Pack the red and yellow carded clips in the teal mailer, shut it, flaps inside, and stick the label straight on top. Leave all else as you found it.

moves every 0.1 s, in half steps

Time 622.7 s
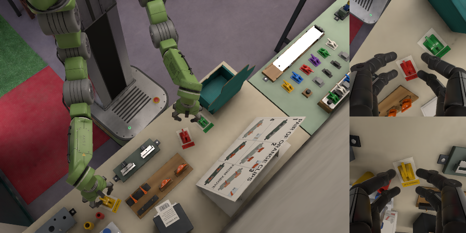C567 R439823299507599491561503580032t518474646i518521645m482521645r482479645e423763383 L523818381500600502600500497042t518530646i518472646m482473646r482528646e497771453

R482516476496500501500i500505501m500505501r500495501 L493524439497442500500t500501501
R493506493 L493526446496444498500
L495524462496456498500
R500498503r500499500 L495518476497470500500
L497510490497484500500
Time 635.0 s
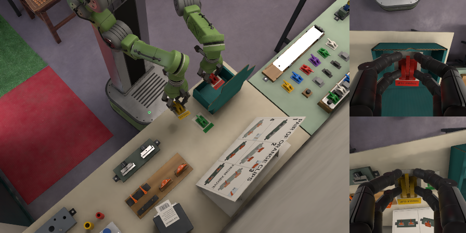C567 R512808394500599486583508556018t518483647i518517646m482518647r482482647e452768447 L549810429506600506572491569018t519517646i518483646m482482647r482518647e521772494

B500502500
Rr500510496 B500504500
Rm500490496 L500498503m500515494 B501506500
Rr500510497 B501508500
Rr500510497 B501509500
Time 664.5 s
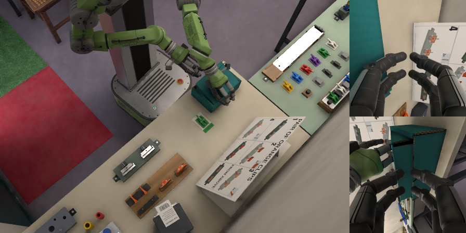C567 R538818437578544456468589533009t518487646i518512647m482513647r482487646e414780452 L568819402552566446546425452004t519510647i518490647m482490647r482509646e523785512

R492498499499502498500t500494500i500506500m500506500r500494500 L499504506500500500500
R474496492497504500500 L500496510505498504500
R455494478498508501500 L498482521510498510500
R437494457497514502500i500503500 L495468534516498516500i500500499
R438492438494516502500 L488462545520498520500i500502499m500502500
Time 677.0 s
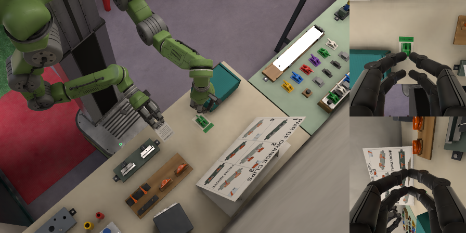C567 R493807370565538434474593527000t518495646i518507645m482506646r482494646e376785388 L540801386512599487429500430003t519509647i518490647m482490647r482510646e484762451

hold
hold
B500502500
B500509500
B501519500
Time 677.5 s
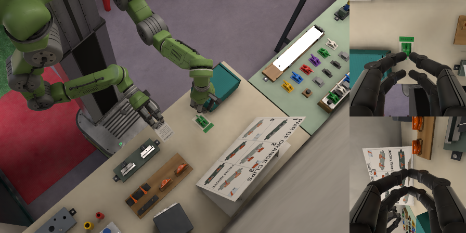C567 R493807370565538434474593527000t518495646i518507645m482506646r482494646e377785390 L540801386512599488429500430003t519509647i518490647m482490647r482510646e485762452

B501529500
B502538500
B502546500
B502552500
B502557500
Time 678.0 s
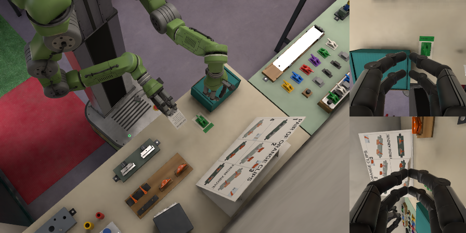C567 R506807384565537434474593527000t518495646i518507645m482506646r482494646e392785405 L553801400512599487429500430003t519509647i518490647m482490647r482510646e499763468

Rt500510495m500488495 B503561500
B503563500
L511504502 B503564500
B503563500
B503561500
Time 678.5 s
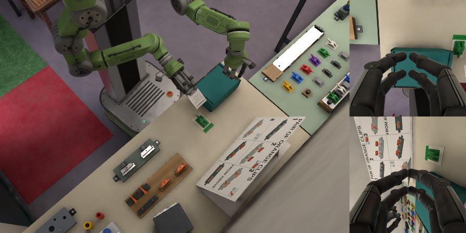C567 R530807411565537434474593527000t518495646i518507645m482506646r482495646e415786430 L577801426512599488429500430003t519509647i518490647m482490647r482510646e523762491

B503556500
B502549500
B501542500
B501534501
B501525500
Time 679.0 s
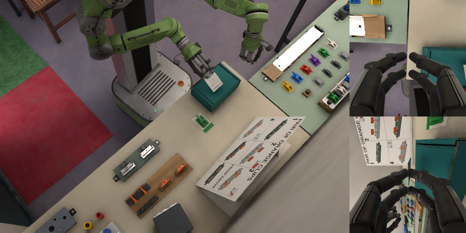C567 R547807430565537434474593527000t518495646i518507645m482506646r482495646e432786449 L593801445512598487429500430003t519509647i518490647m482490647r482510646e539763510

B501514500
hold
hold
hold
hold
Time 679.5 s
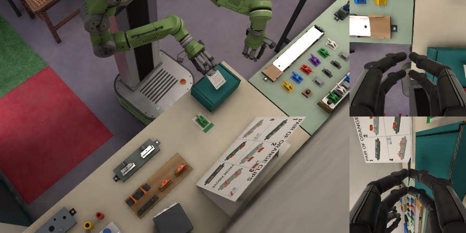C567 R549807431565538434474593527000t518495646i518507645m482506646r482495646e434786451 L596801447512599488429500430003t519509647i518490647m482490647r482510646e542763512

R501498504500498500500
hold
hold
hold
hold
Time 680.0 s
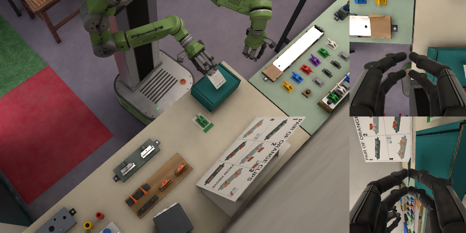C567 R550807432566538435473593527000t518495646i518507645m482506646r482495646e434785451 L596801448512599488429500430003t519509647i518490647m482490647r482510646e542763512

R499506498t500511494i500489495 L483500487
R503512498 L469502471501500502500
R509522496500502500500 L448504449502500503500
R511528495 L434508432505500504500
R506526495501500502500 L424510422505500504500
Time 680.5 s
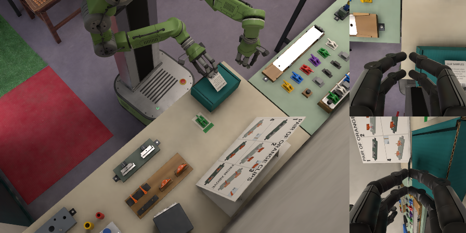C567 R551811431565538434474593527000t518496646i518507645m482506646r482495646e436787452 L588802440511599489429500430003t519509647i518490647m482490647r482510646e541762507

R503522498504500505500 L421514421504500505500
R500514500 L423522425504500505500
R498508501503500500500 L429534433504500505500
L445548448
R500500503501500502500 L463558465500500503500
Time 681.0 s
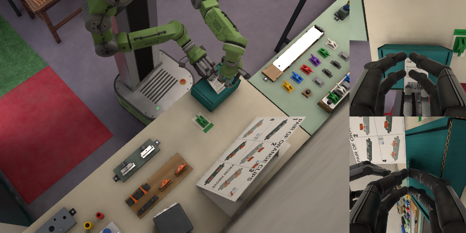C567 R552815430564540435472592529000t518496646i518507645m482506646r482495646e436787453 L568811419507600495429501430003t519509647i518490647m482490647r482510646e538762494

R500502503502500503500 L481552484
R501504502504500505500 L492538496
R503506500504500505500 L498526501
R501504502504500505500 L500520503
R501502502 L501514504
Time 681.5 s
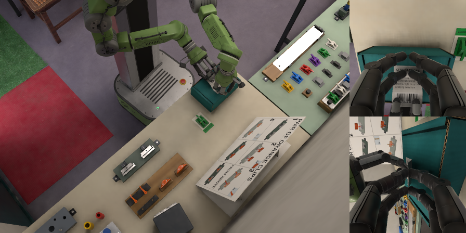C567 R552817430563545436469590532000t518496646i518507645m482506646r482495646e437787454 L565820416506600495429500430003t519509647i518490647m482491646r482509646e537765493

L501512504t500503500i500498500m500497501r500503501
L501514504t500508500i500492500m500491501r500510501
R502498499503500500500t500508496i500491497m500490496r500510495 Lm500489501r500511501
R502496499t500503499i500497499m500497499r500504499 Lm500488502r500513502
R503494498501500502500t500499500i500501500m500501500r500499500 Li500496500m500487502r500513502
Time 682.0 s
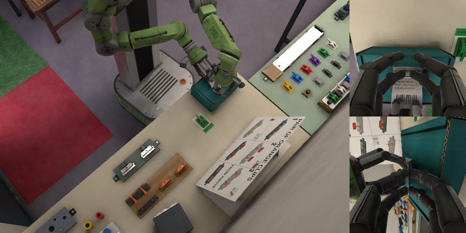C567 R552817430563546437468589533000t518495646i518507646m482507646r482494646e438787454 L565821416506600494429500430015t519517647i518485646m482488644r482512644e538766493

R503494498501500502500t500499500i500501500m500501500r500499500 L501512504t500501500m500487503r500512503
R503494498t500498500i500502500m500502500r500498500 Li500497500m500488503r500512503
R502494499501500502500t500498500i500503500m500502500r500498500 Lm500489504r500511504
R502494499t500494500i500507500m500505500r500494500 L499514506m500489504r500511504
R503496498t500488500i500514500m500511500r500489500 Li500501500r500511504
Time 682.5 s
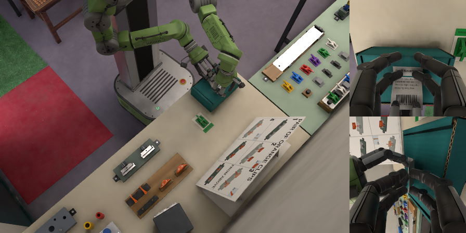C567 R553815429562547437467588534004t518491647i518511646m482510647r482491647e438787455 L565821416506600494429500430020t519517647i518481646m482484645r482516645e538766493

R503496498t500486500i500520500m500513500r500486500 Li500501500m500489504r500512504
R503494498501500502500i500519500 Lm500489505r500512505
R502494499t500495500i500514500 Lm500488505
R502496499i500508500 Lm500488505r500512505
R502498499t500499500i500503501m500501500
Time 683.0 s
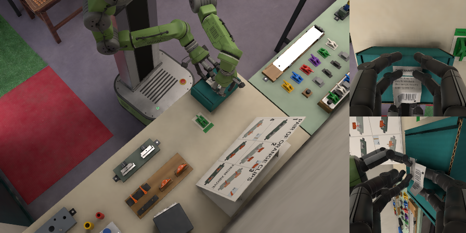C567 R553814429562548438466588534040t518477647i518533646m482523647r482477647e439787455 L565820416506600494429500430019t519517647i518482646m482483646r482517646e538765492

Ri500501501
Ri500499501 Lm500488504
Ri500497501 Lr500512504
Ri500495500 Lm500487504
Ri500495500
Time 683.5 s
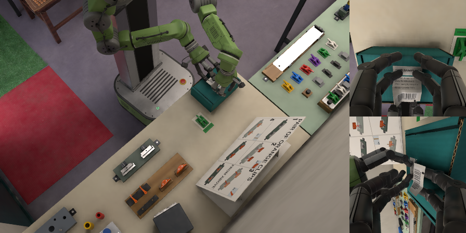C567 R553814428562548438466588534039t518477647i518531647m482523647r482477647e439787456 L565820416506600494429500430019t519517647i518482646m482483646r482517646e538765492

Ri500495500
R503498500i500496500 Lm500487504r500513504
R506498501i500497500
Ri500498500
hold
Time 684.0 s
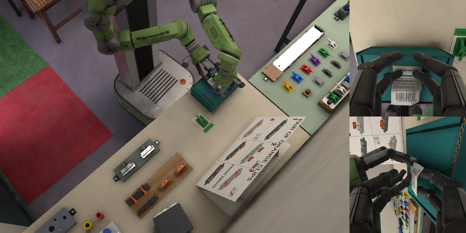C567 R554814429562548438466588534033t518477647i518526647m482523647r482477647e440787456 L565820416506600494429500430019t519517647i518482646m482483647r482517647e538765492

R500500500 Lm500487504
hold
hold
R498502501
R496504505
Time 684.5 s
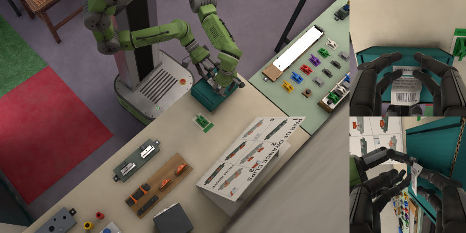C567 R554814429562548438466588534033t518477647i518525647m482523647r482477647e439787456 L565820416506600494429500430019t519517647i518482646m482483647r482517647e538765492

R495502506
R495500506i500501500
R493500507 Lr500513503
R493500507
R493500507
